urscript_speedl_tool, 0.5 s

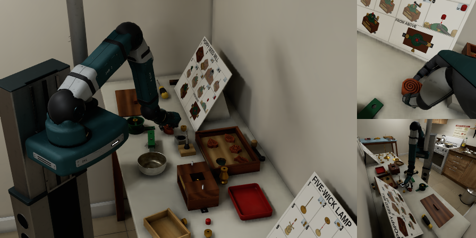R -52 1221 1982, -18 86 48, 93 0 36, 20, tips 16 22 124, 15 70 125, 7 43 69. Base. Camera 1245, 0 51 86, 100 1 0

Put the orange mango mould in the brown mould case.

speedl(in_tool([-0.005, 0.052, -0.149, -0.07, -0.04, 0.10]), a=5)
rq_move(246)
set_thumb([0.001, 0.031, -0.007])
set_index([0.006, -0.030, -0.009])
set_middle([0.000, 0.000, -0.007])
set_base([0.000, 0.000, 0.000])
